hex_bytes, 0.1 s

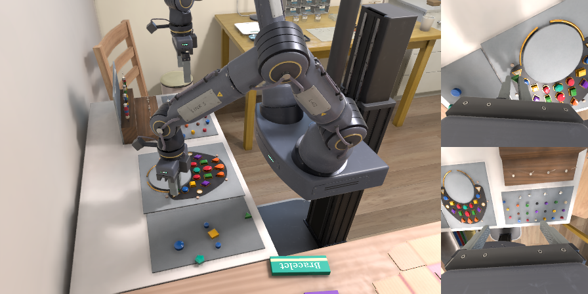R -117 463 1013, 0 100 0, -26 0 97, 110. L -123 656 671, 1 100 0, 25 0 97, 15. Camera 1497, 0 61 79, 100 0 0

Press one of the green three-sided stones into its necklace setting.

80080080080080080000080E80E826800800800FFF
